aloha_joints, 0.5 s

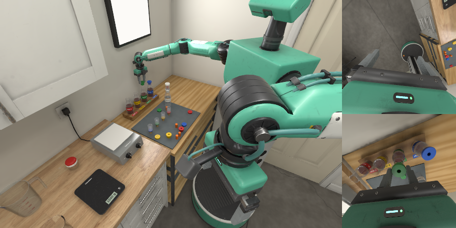R joints 58 73 -68 63 -94 79 -134, 541 -721 237, 0 0 -100, -85 -53 0, 41. L joints -24 127 29 95 123 -87 21, 541 449 589, 0 0 -100, 0 -100 0, 110. Torso joints 886. Base. Camera 689 583 932, -23 -74 -64, -95 30 -1
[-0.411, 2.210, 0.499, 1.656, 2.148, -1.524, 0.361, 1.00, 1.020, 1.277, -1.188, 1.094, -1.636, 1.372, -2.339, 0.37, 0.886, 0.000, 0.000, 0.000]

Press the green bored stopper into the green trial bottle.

[-0.411, 2.209, 0.499, 1.657, 2.147, -1.523, 0.362, 1.00, 1.010, 1.248, -1.247, 1.047, -1.610, 1.304, -2.356, 0.28, 0.886, 0.000, 0.000, 0.000]
